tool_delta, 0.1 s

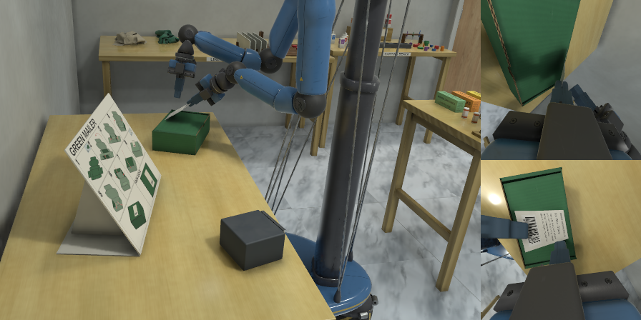R -203 515 1707, -13 94 -30, -98 -9 15, 0. L -144 521 1649, -70 62 37, -63 -77 9, 0. Base. Camera 671, 3 41 91, 100 -6 0

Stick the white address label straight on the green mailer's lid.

R527498529509502503500 L500476503500500500499 B500500500
